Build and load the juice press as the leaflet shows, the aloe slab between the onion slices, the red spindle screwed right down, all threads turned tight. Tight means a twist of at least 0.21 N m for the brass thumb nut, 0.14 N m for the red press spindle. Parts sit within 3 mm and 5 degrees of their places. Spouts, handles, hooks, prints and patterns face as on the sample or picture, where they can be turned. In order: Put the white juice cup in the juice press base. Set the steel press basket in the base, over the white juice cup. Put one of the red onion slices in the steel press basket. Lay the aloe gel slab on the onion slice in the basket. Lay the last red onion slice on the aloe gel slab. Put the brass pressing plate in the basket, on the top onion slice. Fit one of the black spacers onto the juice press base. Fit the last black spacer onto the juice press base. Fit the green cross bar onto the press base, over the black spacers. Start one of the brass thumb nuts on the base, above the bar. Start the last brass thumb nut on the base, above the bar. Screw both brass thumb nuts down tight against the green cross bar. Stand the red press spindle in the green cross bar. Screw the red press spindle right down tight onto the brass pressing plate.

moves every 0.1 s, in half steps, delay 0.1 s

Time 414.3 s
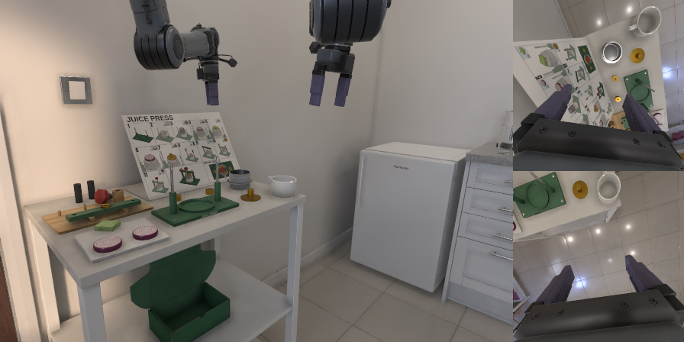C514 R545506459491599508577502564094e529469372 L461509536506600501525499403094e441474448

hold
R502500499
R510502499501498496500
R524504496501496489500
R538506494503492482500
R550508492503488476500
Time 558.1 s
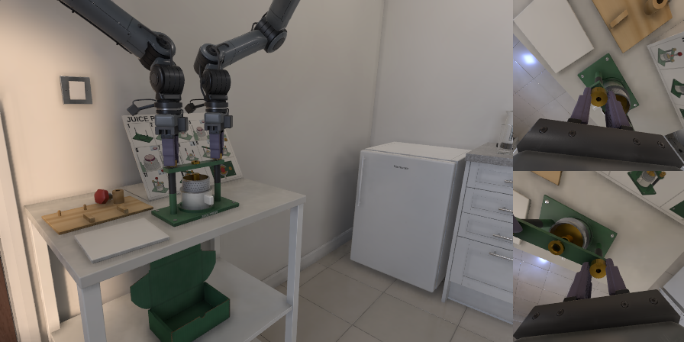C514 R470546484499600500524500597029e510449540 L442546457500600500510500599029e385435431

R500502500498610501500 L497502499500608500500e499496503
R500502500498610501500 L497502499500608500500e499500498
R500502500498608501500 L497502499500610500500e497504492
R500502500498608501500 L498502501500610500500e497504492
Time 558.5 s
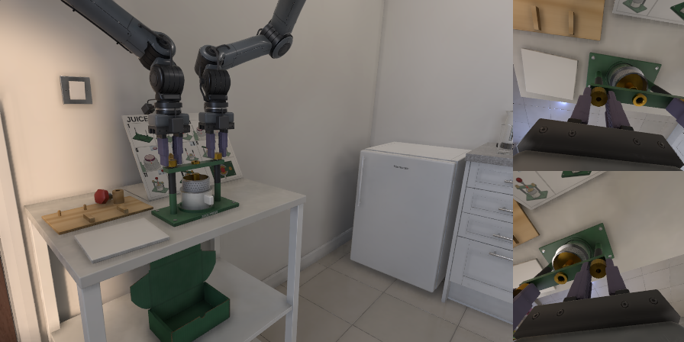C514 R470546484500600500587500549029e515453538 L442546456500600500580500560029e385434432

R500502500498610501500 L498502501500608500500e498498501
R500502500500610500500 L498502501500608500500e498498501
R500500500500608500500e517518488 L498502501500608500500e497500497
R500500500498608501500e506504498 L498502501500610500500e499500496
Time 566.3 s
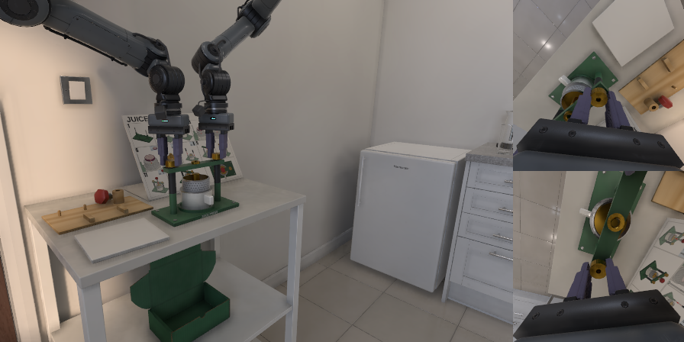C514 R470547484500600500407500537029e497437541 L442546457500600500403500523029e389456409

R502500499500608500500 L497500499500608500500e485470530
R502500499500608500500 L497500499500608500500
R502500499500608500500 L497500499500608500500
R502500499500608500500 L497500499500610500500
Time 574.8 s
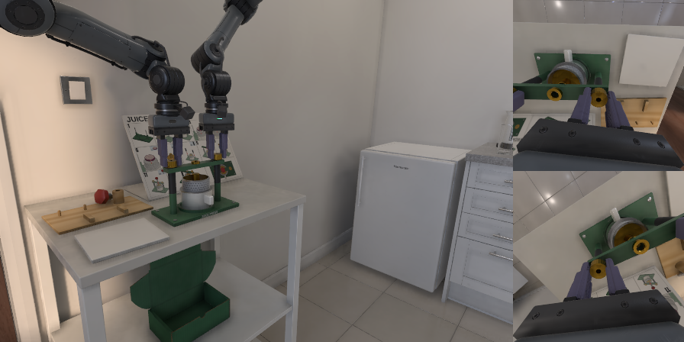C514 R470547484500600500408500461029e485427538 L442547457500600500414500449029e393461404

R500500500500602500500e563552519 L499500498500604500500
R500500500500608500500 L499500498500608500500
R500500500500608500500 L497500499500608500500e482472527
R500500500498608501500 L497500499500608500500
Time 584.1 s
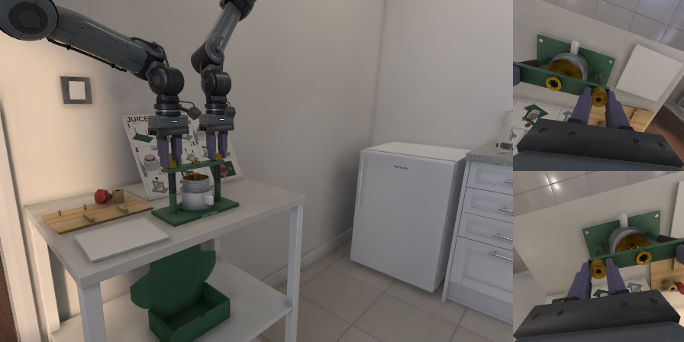C514 R470547484500600500426500432029e482425537 L442547457500600500436500423029e395463402

R500500500500548500500 L499500498500548500500
R500500500500568500500 L499500498500568500500e484482516
R500500500500586500500 L499500498500586500500
R500500500500600500500e561550520 L499500498500602500500
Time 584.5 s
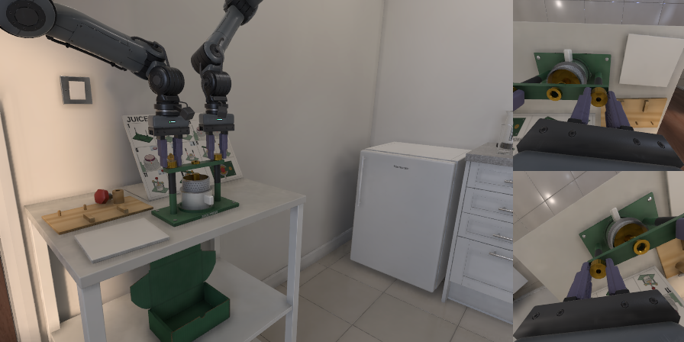C514 R470547484500600500408500461029e486428538 L442547457500600500415500448029e393461404

R500500500500610500500 L499500498500612500500
R500500500498612501500 L499500498500614500500e480470528
R500500500498614501500 L499500498500616500500
R500500500500614500500 L497500497500614500500
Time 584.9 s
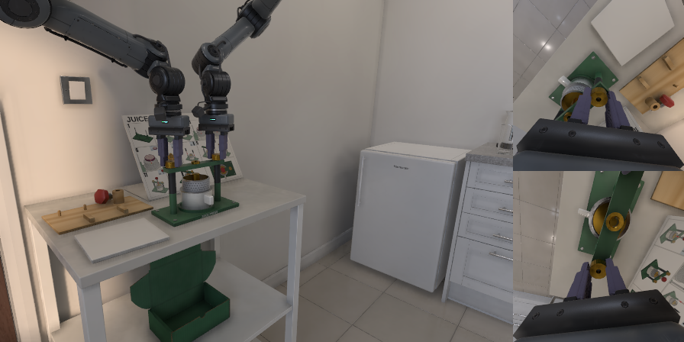C514 R470547484500600500408500539029e498438541 L442547457500600500403500526029e389456410

R502500499500612500500 L497500497500614500500
R502500499498612501500 L497500499500616500500e486466534
R502500499498614501500 L496500499500614500500
R502500499500614500500 L496500499501614502500
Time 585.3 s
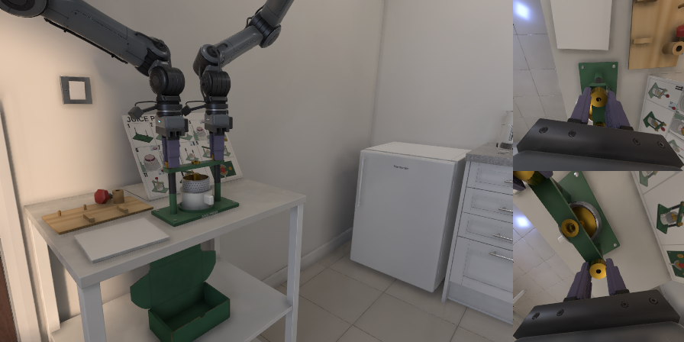C514 R470547484499600500469500595029e507445541 L442547457500600500456500590029e386449416

R502500499499612498500e525524492 L496500499501616502500
R502500499498612501500 L496500499501616502500
R502500499498614501500e525522492 L496500501501614502500e497462541
R502500499498614501500 L496500501501614502500
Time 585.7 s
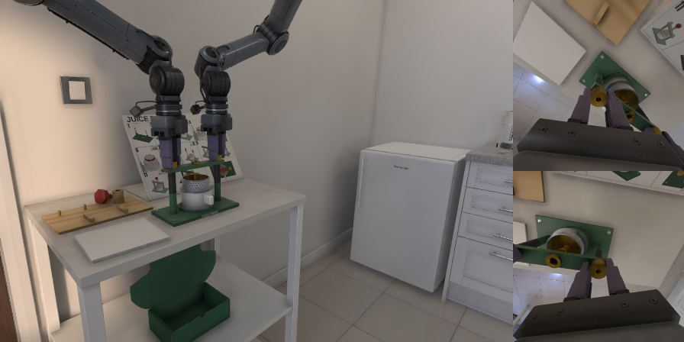C514 R470547484499600500552500585029e513451539 L442547456500600500540500592029e385443423

R501500497498614501500 L496500501501614502500
R501500497498612501500 L496500501503614501500e503472527
R501500497498612501500 L497500503503616501500e501482516
R501500497498612501500 L497500503502614499500e499494504
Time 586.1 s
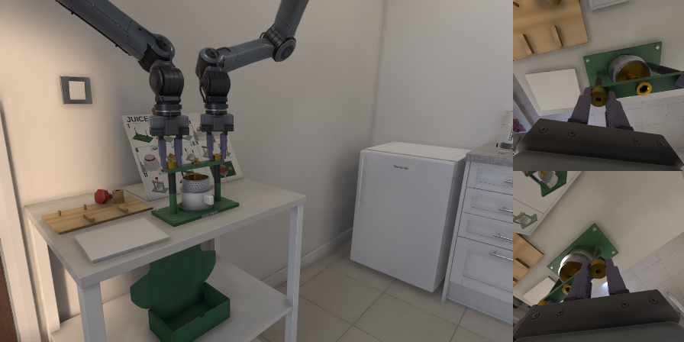C514 R470547484500600501599500516029e519457536 L442547456500600500595500530029e385436431

R501500497498614501500 L499500503500614500500e499504496
R499500498498614501500e519516487 L499500503500616500500e498504494
R499500498498614501500e504500501 L499500503502614499500e499496503
R499500498498614501500e501496504 L499500503502612499500e500494506
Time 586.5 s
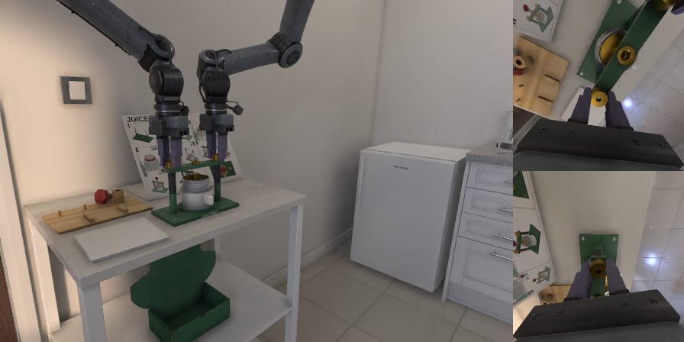C514 R470547484500600500577500436029e524462532 L442547456500600500585500447029e385435431

R499500498498612501500e503500501 L501500502500614500500e500500500
R499500498498612501500e503500501 L501500502500614500500
R499500498498602501500e504500501 L501500502500602500500
R500500500500584500500 L500500500500582500500e506478525
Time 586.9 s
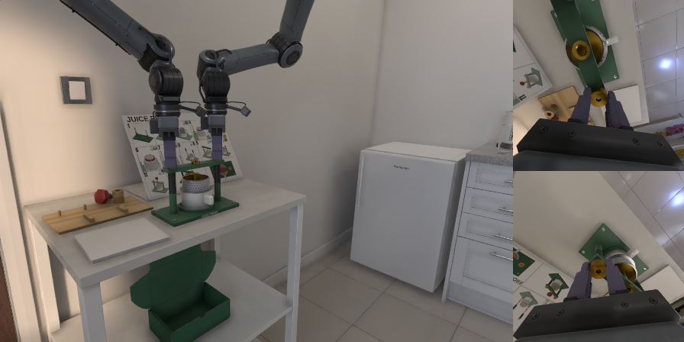C514 R470547484500600500502500400029e523462532 L442547457500600500516500401029e385434433

R500500500500564500500 L500500500500562500500
R500500500500548500500 L500500500500548500500
R500500500500538500500 L500500500500540500500
R500500500500536500500 L500500500500536500500
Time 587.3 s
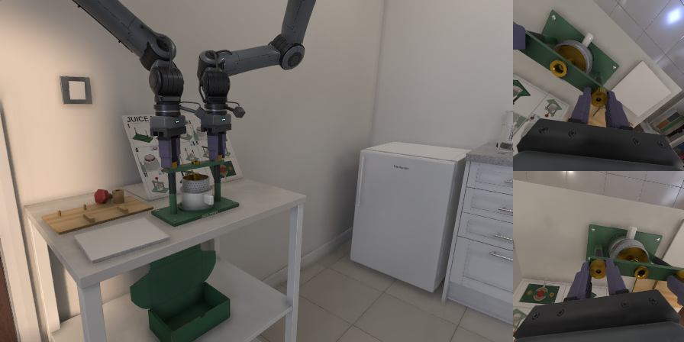C514 R470547484500600500452500412029e525464530 L442547457500600500465500406029e387430438

R500500500501538502500 L499500498500536500500
R500500500501538502500 L499500498500538500500
R500500500500532500500 L501500497500532500500
R500500500
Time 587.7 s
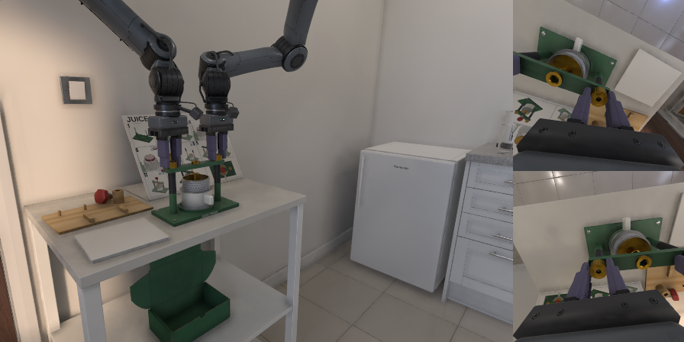C514 R470547484500600500431500427030e527465529 L442547457500600500442500418029e388427441

L499500498500506500500
hold
hold
R500500500500502500516 L499500498498502501516
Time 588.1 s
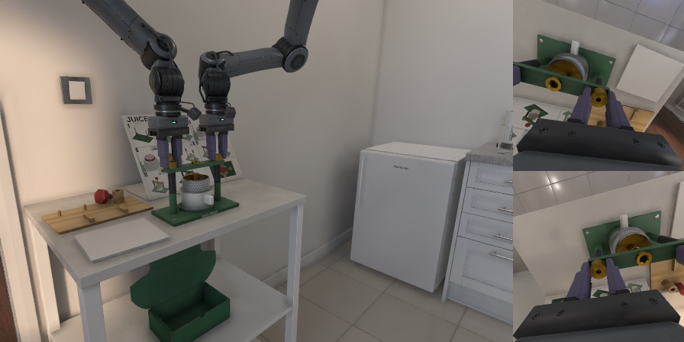C514 R470547484500600500427500432029e528466528 L442547457500600500436500423029e388426442

hold
hold
L499500498500500500500
hold
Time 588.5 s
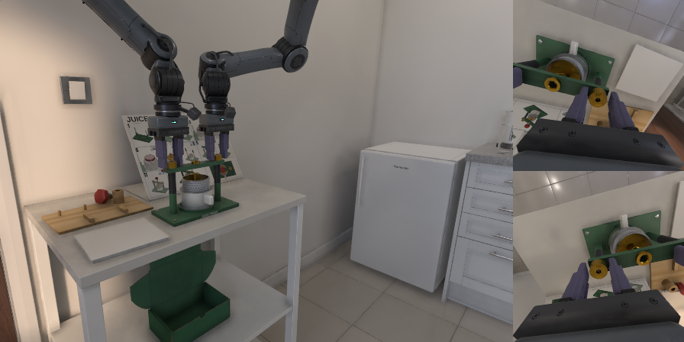C514 R470547484500600500426500433045e528466528 L442547456500600500436500423045e389426442

R500500500
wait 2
R500486500e488484515 L501488502
R500472500500496500500e477472527 L499472503500498500500
R502458506500478500500e471460539 L491458503500482500500
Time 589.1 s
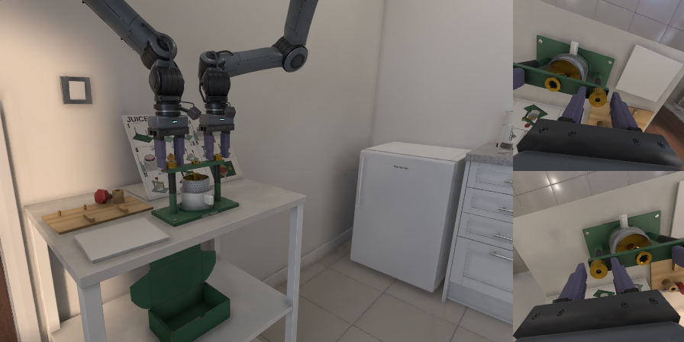C514 R470546484500600500426500433045e527465529 L442546456500600500436500423045e388426442

R509454508500456500515e465448547 L482452502500462500512
R515464512500434500500e473448547 L473466509502440499500
R518480515499420498500e492462534 L466490511501424497500
R521492514499414498500e506474523 L465504508501418497500
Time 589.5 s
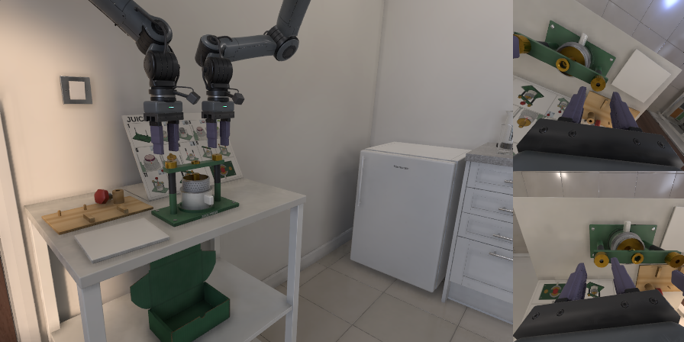C514 R471538486499600500450500413052e520454539 L438538458500600501459501409045e383421438

R518496515500414500500e509476520 L463506508501416497500
R518496515500414500500 L465510509501416497500
R518496515500414500500 L464514512501416497500
R518496515500414500500 L465516509501418497500
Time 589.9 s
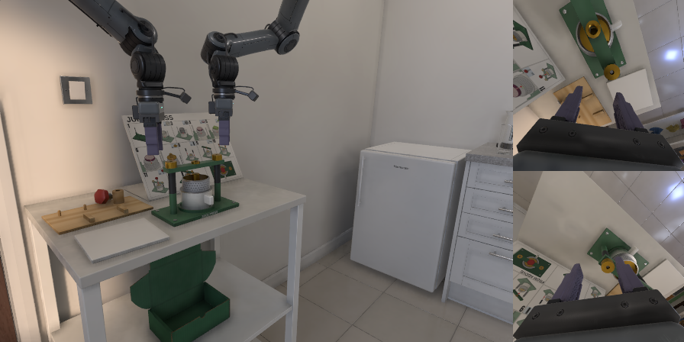C514 R476536489500600500513500401060e522449543 L430539460501600502522502402057e378424427

R518496515500412500500 L465514509501418497500
R518496515500412500500e508474518 L465514509501416497500
R518496515500414500500e508474518 L465516509501416496500
R518496515500414500500e510476518 L466516511501418496500
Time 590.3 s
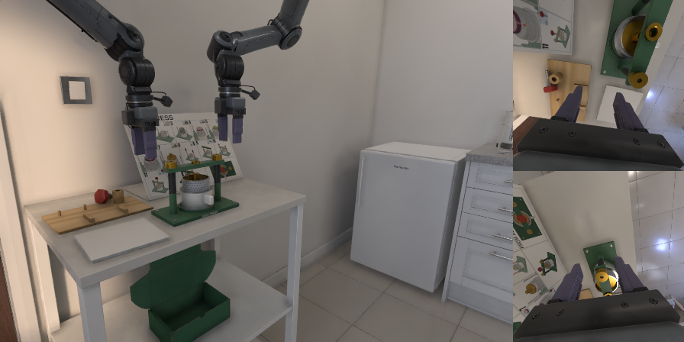C514 R480535492500600500571500430060e524444547 L422542462502600504575501434057e376429419

R520496515500412500500e511476515 L465514509501418496500
R518496515500414500500e511476515 L467514509501418496500
R518496515500414500500e511476515 L465516509500416494500
R520496515500412500500e511476515 L466516511500416494500
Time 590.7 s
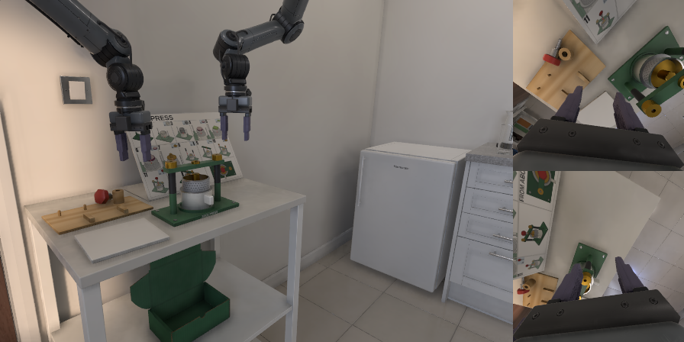C514 R484534495500600500599500488060e526439550 L415546464503600505600498491057e375434411

R518496517501412502500e515476512 L466514511500416494500
R518496517500414500500e513476513 L467514509500418494500
R518496515500414500500e510476511 L467516509500418494500
R517496513500420500500 L465516509500418494500
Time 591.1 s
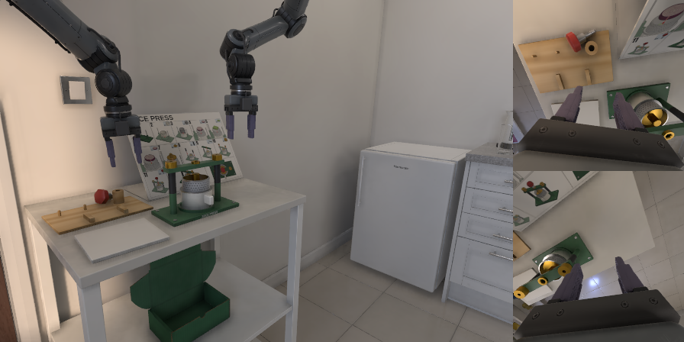C514 R488533499500600500586500551060e529433553 L407549466504600507585493553057e376439406

R516498511500428500500 L465514509500416494500
R509498509500446500500 L465514509497416492500
R506498506500466500500 L466514511497418492500
R503498503500484500500 L466514511499418492500
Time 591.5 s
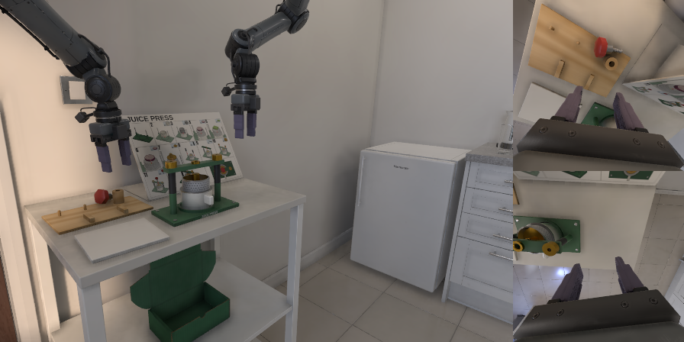C514 R491533501500600500548500588060e531430555 L400552468504600509536490593057e378444402

L465516509499418492500
L465516508499418490500e511516496
L466514511499418490500
L466514511499416490500
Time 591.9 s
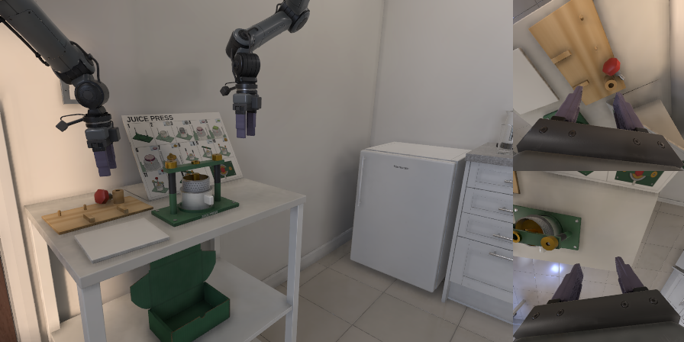C514 R491533502500600500542500591060e532429555 L392556471505599510475491596057e381448400

L467516509497418491500
L467514509497424491500
L472512509499434492500
L478508505498452494500
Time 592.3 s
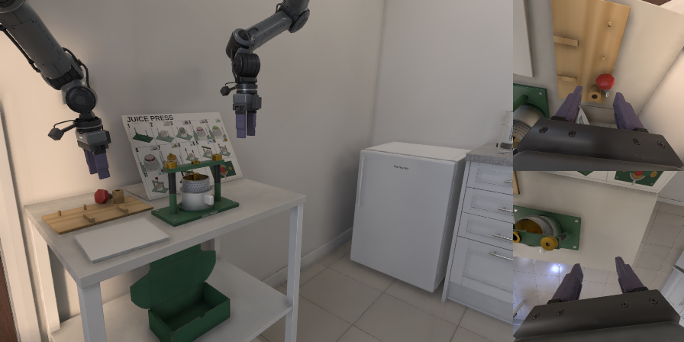C514 R491533502500600500542500591060e532429555 L385559473506599512423497564057e384452400

L488506502499470496500
L495502504500486500500
L498500501500496500500
hold
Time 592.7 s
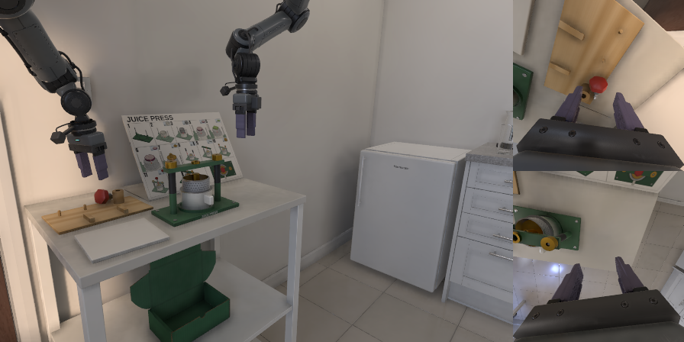C514 R491533502500600500542500591060e532429555 L381560474506599513409500542057e386454400

hold
L500500500500500500500
hold
R500502500 L500502500
R500510500e498508501 L502510499e498508501
R500522500e498522501 L502522499e496520501
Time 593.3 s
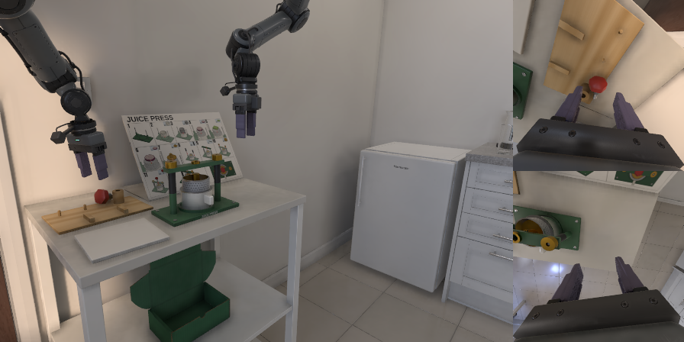C514 R491533502500600500542500591060e532429555 L381560474506599513409500541057e386454401

R500530500e500530500 L500528500e497530499
R500522500e500524500 L498522501e499524498
R500510500 L500510500
hold
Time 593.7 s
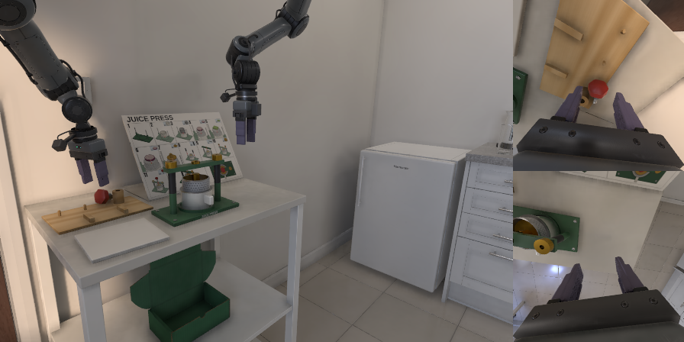C514 R491538502500600500542500591060e531434555 L381566473506599513409500541057e385459401

hold
hold
hold
L501510502
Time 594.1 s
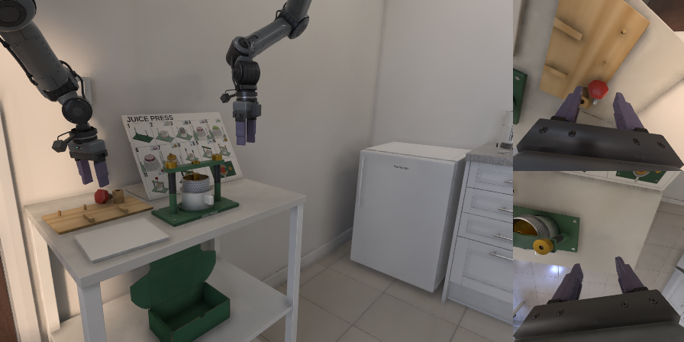C514 R491538502500600500542500591060e532434555 L381566474506599513409500541057e385460401

L501522502
L503534503
L501542504
L502540506
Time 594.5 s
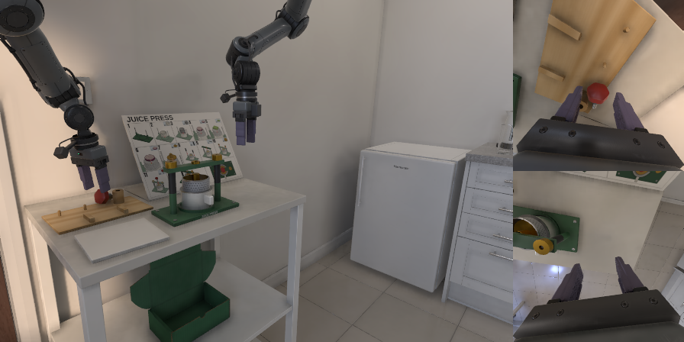C514 R491538502500600500542500591060e531434555 L382571474506599513409500541057e387461403

L503536503
L501526502
L501518502
L501508502
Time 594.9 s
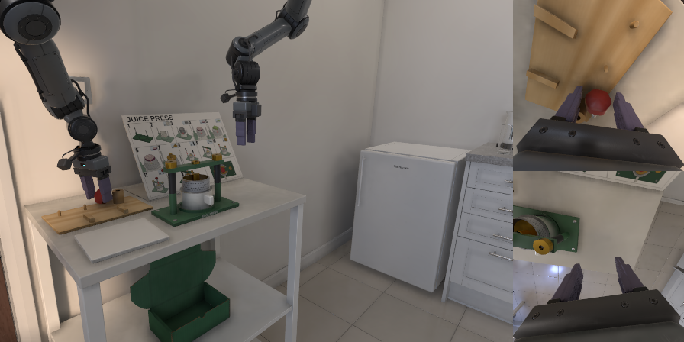C514 R491538502500600500542500591060e531434555 L382578475506599513409500541057e391464408

hold
L500500500
L498500501500498500460
L498500501500498500460
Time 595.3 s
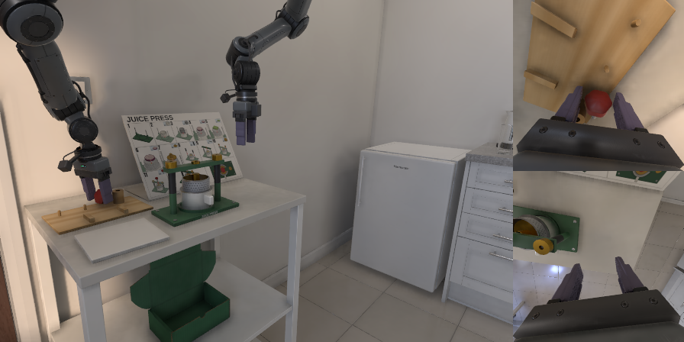C514 R491538502500600500542500591060e531434555 L382579475506599513409500541057e392464409

L500500500500500500460
hold
L500500500500500500460
L500500500500500500490
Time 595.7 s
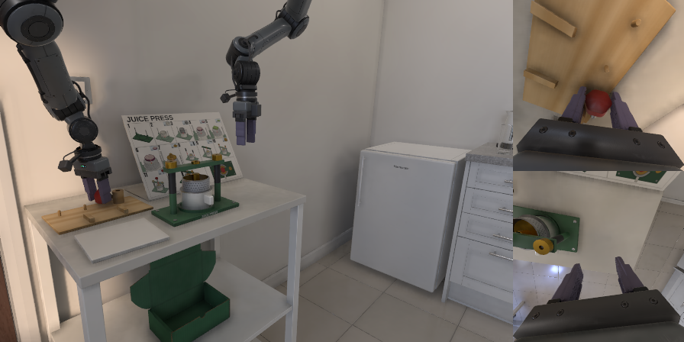C514 R491538502500600500542500591060e532434555 L382579475506599513409500541045e392464409

L500500500500500500490
L500500500500500500490
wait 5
R500498500500492500500 L500488500
R497496499500484500500 L500472500
R496494499500470500500 L500450500
R496492499500456500500 L502434499503506501500
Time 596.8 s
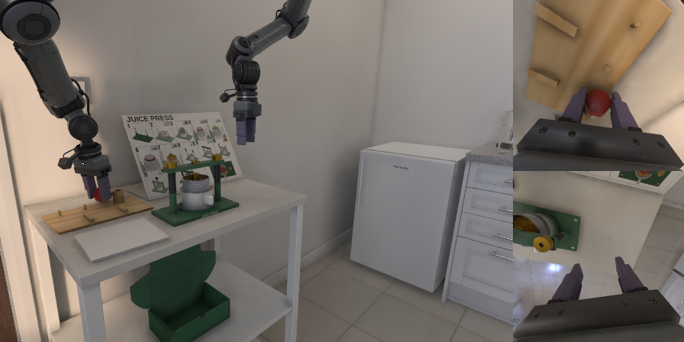C514 R491538502500600500537500593060e531434556 L382576475506599513409500541045e391464407

R495492497500448500500 L517432494510522505500
R495490497500444500500 L534436489518538509500
R497490497500440500500 L549444484521550514500
R496490499500440500500e480482504 L556446485525558517500e473470427
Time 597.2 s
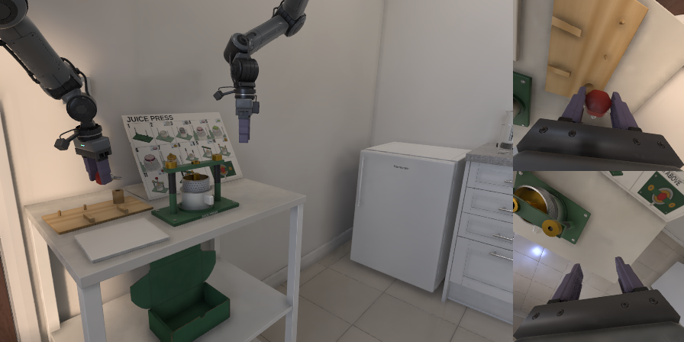C514 R490536501500600500500500600060e528432556 L386562474504598519416493554045e384459394

R496490499500440500500e478482503 L558448485526560521500e479468431
R493490498500440500500 L556448484525558523500e485470435
R495490497500442500500 L558448483523556526500e491472440
R496490499500442500500 L558446485524556528500e494472443
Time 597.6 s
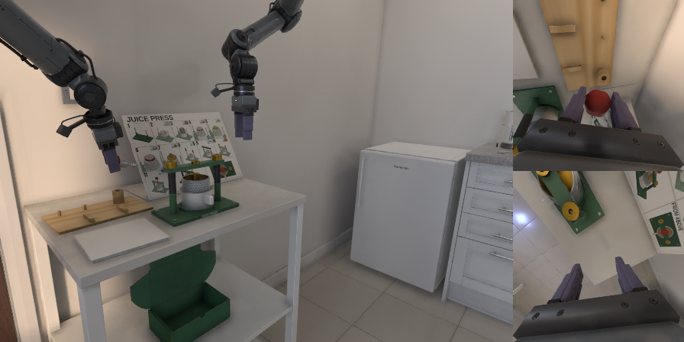C514 R489534501500600500455500589060e524428557 L398550470501594535450470581045e379452379

R495488497500440500500 L556446484525556532500e497474448
R495488497500440500500 L556448484524554534500
R496490499500440500500 L556448484523552537500
R496490499500440500500 L558448485521550539500
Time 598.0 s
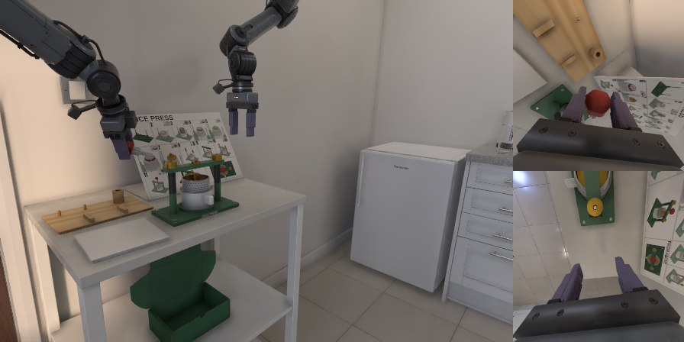C514 R488531501500600500421500561060e521425557 L410539467497585552496448585045e378447367

R495490497500440500500 L558452485522550541500
R495490497500442500500 L559458487523548545500
R496490499500446500500 L560468491522546547500
R496492499502452499500 L565476491520544548500
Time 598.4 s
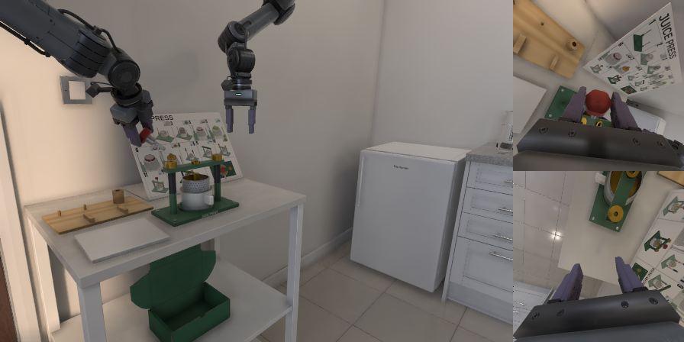C514 R487529500500600500402500520060e518422557 L423528463495574567543442569045e381447360

R496494499500466500500 L566484495521542552500
R497496499500480500500 L568494494520538554500
R503498501500490500500 L573502497520536554500
R500500500 L573508497519534557500e552566525
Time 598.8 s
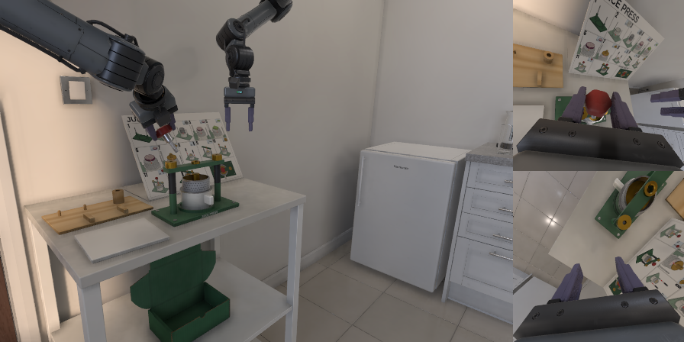C514 R486528500500600500400500493060e516420557 L438525461492561579581457541045e389457360

Re496496499 L569510498516530556500
L561508501515526550500
L544506500511518534500
L527504499507510521500
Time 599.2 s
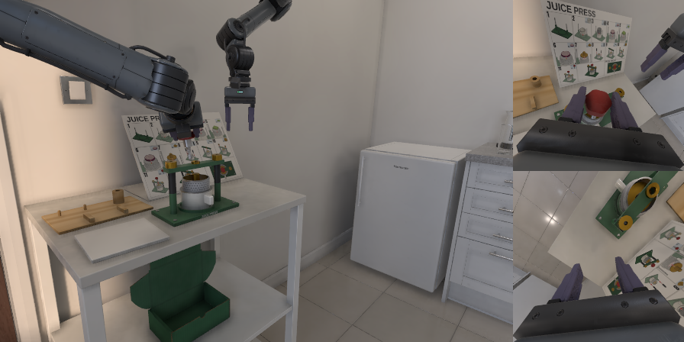C514 R486528500500600500400500491060e516420557 L453527461490547588598490517045e400470365

L513502500504504511500
R500500500 L504500501501502504500
hold
L497500499
